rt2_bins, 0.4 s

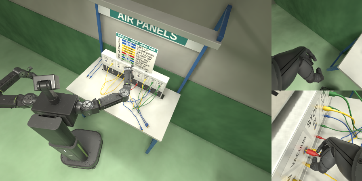R 637 -478 1005, 67 33 -67, -29 -71 -64, 8, tips 15 24 91, 15 55 92, 5 36 62, -8 34 55, -18 34 49. L 392 374 1046, 10 -62 -78, -65 -64 42, 14, tips 14 -21 90, 14 -58 91, 5 -37 62, -8 -34 56, -18 -33 50. Base. Camera -429 -528 2212, 58 -2 -81, 10 -99 10

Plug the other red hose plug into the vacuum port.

0 128 128 128 128 128 128 246 129 126 127 129 123 128 128 128 128 128 128 128 128 128 128 128 128 128 128 128 128 211 128 128 128 128 128 128 128 128 128 128 128 128 128 128 128 128 128 128
